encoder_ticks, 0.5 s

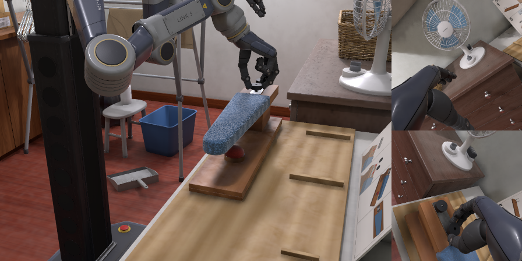R joints 35 49 -81 106 35 -73 26, 462 -21 150, 0 0 -100, 82 58 0, 21, tips 14 27 124, 23 63 126, 6 64 125, -10 43 56, -22 42 51. L joints 34 3 35 137 52 -104 -40, 323 357 243, 34 0 -94, -94 0 -34, 96, tips 15 12 123, 21 -106 124, 4 -106 125, -13 -107 122, -28 -104 102. Torso joints 639. Base. Camera 704 -1077 477, -33 86 -39, 93 35 -1
2447,2601,1124,3249,2442,1217,2341,21,14,27,124,23,63,126,6,64,125,-10,43,56,-22,42,51,2436,2083,2444,3604,2638,870,1596,96,15,12,123,21,-106,124,4,-106,125,-13,-107,122,-28,-104,102,639,0,0,2048

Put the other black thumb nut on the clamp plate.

2159,2554,1244,3175,2109,819,2964,6,15,43,120,22,57,124,5,55,121,-11,42,56,-21,42,51,2436,2076,2445,3604,2640,876,1593,96,15,12,123,21,-106,124,4,-106,125,-13,-107,122,-28,-104,102,641,0,0,2048
